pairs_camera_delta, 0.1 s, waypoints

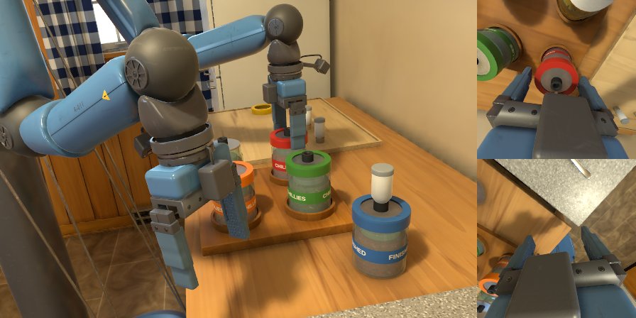R -30 111 475, 22 93 31, -57 38 -73, 94. L 106 -50 835, 10 92 39, -24 -36 90, 94. Base. Camera 410, -10 -91 -39

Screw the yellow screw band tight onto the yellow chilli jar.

R: position x=+0 y=+0 z=+0 rotation rx=-0.1 ry=-0.5 rz=+0.0 | L: position x=-1 y=-13 z=-4 rotation rx=+0.0 ry=-0.1 rz=+0.0 | base forward=+0 left=+0 turn_left=+0.0
